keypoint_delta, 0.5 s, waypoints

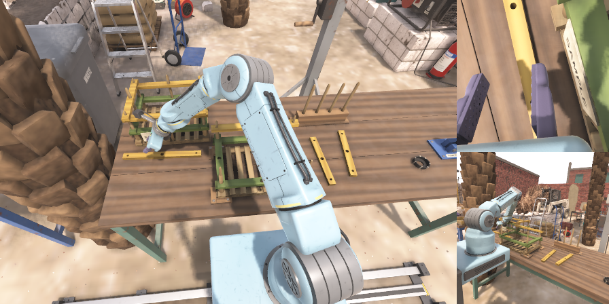R -306 666 533, -68 73 1, 2 0 100, 44. Base. Head -6 54. Camera 756, 0 81 58, 100 0 0

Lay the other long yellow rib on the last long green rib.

R501567501499500500499500500
